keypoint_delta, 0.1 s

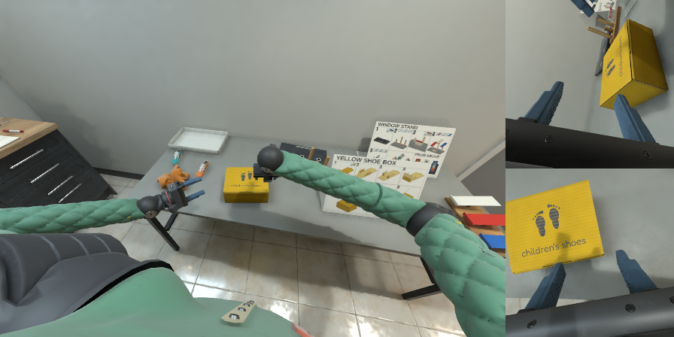R 59 561 507, 0 90 43, 100 0 1, 70. L -233 588 477, 82 8 57, 0 99 -13, 70. Base. Head 21 45. Camera 1578, 0 71 71, 100 0 0

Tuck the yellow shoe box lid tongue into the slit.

R501499499 L501500500499500500499500500 B500500500 E499500
